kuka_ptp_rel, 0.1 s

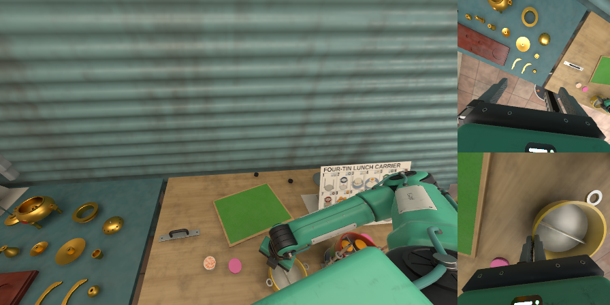R joints 50 61 -106 129 -141 67 138, 290 -263 41, 0 0 -100, -83 -56 0, 4. L joints -27 131 26 100 125 -77 25, 548 403 502, 0 0 -100, 0 -100 0, 110. Torso joints 786. Base. Head -20 40. Camera 134 -29 787, 72 -26 -65, -34 -94 0

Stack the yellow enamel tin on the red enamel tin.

R: PTP_REL {A1 0.17, A2 0.18, A3 0.15, A4 0.42, A5 0.21, A6 0.31, A7 -0.02}
R: GRIP(0.0)
